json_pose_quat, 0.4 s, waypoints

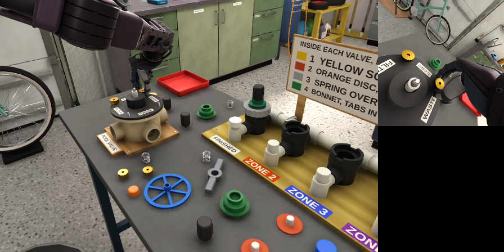R 504 -201 113, 0 0 -100, 22 98 0, 28, tips 13 19 104, 21 60 106, 7 60 105, -8 33 51, -18 33 46. Base. Camera -15 -810 471, 65 54 -53, 62 -78 -5
{"arm": {"position": [0.504, -0.201, 0.113], "rotation": [0.001, -0.110, -0.994, 0.000], "gripper": 0.028, "thumb": [0.013, 0.019, 0.104], "index": [0.021, 0.060, 0.106], "middle": [0.007, 0.060, 0.105], "ring": [-0.008, 0.033, 0.051], "little": [-0.018, 0.033, 0.046]}, "base": [0.000, 0.000, 0.000]}

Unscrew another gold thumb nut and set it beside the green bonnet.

{"arm": {"position": [0.505, -0.196, 0.113], "rotation": [-0.002, -0.125, -0.992, -0.001], "gripper": 0.037, "thumb": [0.013, 0.015, 0.104], "index": [0.020, 0.065, 0.105], "middle": [0.006, 0.064, 0.105], "ring": [-0.008, 0.033, 0.054], "little": [-0.018, 0.033, 0.048]}}
